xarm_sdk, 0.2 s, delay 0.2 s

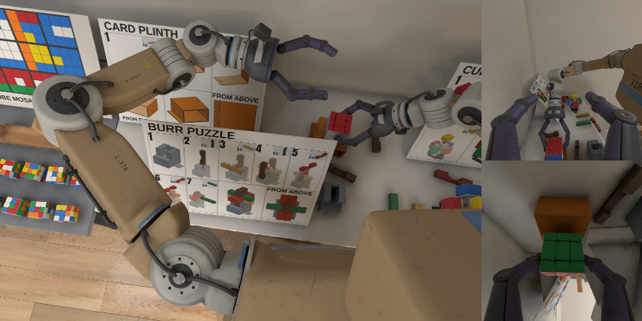R 451 31 910, 0 65 -76, -100 0 0, 51, tips 0 -34 146, 0 34 146. L 412 142 1180, 0 -100 0, -100 0 0, 76, tips 0 47 146, 0 -46 147. Base. Camera 52 216 1691, 29 6 -95, 25 -97 1
right.set_servo_cartesian([451.3, 30.6, 909.5, 179.7, 40.4, -90.2])
right.set_gripper_position(345)
right.move_thumb(0.0, -33.6, 145.8)
right.move_index(0.0, 34.2, 146.3)
left.set_servo_cartesian([412.2, 142.0, 1179.5, -93.6, -89.8, -176.4])
left.set_gripper_position(515)
left.move_thumb(0.0, 46.6, 146.0)
left.move_index(0.0, -46.4, 146.9)
base.move(0.0, 0.0, 0.0)

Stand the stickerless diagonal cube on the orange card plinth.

right.set_servo_cartesian([451.3, 29.3, 910.1, 179.7, 40.4, -90.2])
right.set_gripper_position(244)
right.move_thumb(0.0, -18.0, 142.0)
right.move_index(0.0, 11.6, 140.5)
left.set_servo_cartesian([412.5, 139.9, 1180.0, -107.5, -89.7, -162.5])
left.set_gripper_position(517)
left.move_thumb(0.0, 46.7, 146.0)
left.move_index(0.0, -46.6, 147.0)
base.move(0.1, -0.1, 0.0)
